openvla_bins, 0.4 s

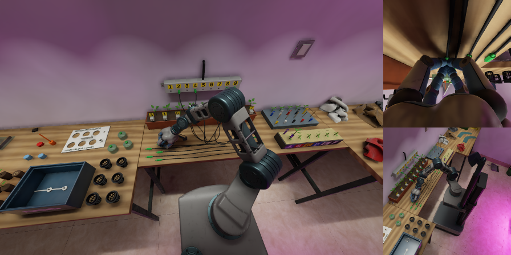R -198 101 823, -63 51 59, -54 26 -80, 2, tips 0 -14 159, 13 0 159, 0 7 158, -8 0 158. Base. Head -8 50. Camera 727, 0 -64 -77

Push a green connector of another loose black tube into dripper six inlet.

134 96 91 127 141 142 0 128 118 140 139 128 150 128 139 150 117 128 150 128 128 128 128 128
